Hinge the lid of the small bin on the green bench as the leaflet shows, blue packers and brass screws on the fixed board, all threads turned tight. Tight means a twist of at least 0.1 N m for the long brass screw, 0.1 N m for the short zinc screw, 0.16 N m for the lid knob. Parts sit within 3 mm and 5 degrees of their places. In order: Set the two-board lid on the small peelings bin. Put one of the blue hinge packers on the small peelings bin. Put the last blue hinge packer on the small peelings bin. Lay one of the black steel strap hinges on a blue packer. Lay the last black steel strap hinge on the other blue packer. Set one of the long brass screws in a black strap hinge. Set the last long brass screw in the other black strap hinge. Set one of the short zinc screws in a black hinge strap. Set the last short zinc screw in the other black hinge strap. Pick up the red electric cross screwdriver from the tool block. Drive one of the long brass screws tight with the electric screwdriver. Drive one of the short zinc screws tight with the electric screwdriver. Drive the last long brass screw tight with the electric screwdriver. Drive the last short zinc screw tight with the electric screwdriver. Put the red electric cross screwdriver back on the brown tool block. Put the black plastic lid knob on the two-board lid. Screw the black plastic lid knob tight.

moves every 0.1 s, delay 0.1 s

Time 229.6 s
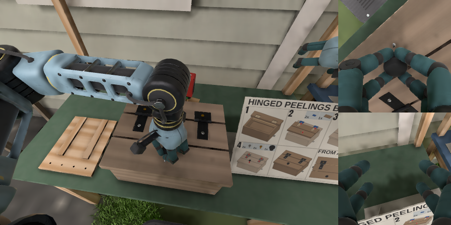C549 R602554345528562573594499465066t519459631i519541631m481541631r481459631e624557249 L500593299500600500433500574000t520507628i519491629m481491629r481512630e424543310 E508549

hold
hold
L495501495499500500500
L492503492
L491506490
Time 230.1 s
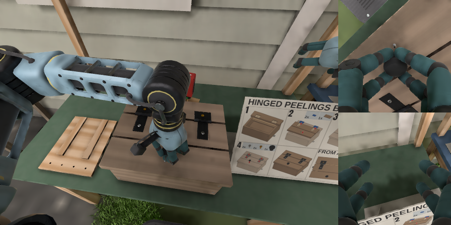C549 R602554345528562573594499465066t519459631i519541631m481541631r481459631e624557249 L499594298500600500433500574000t520507628i519491629m481491629r481512630e424543310 E508549

L492507491
hold
hold
L498501498
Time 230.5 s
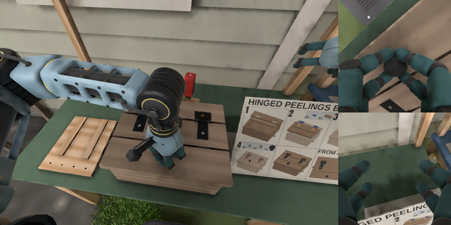C549 R602554345528562573594499465066t519459631i519541631m481541631r481459631e624557249 L497596296500600500433501574000t520507628i519491629m481491629r481512630e422544310 E508549

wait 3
L499501499
L499502499
L499505499
L499506499
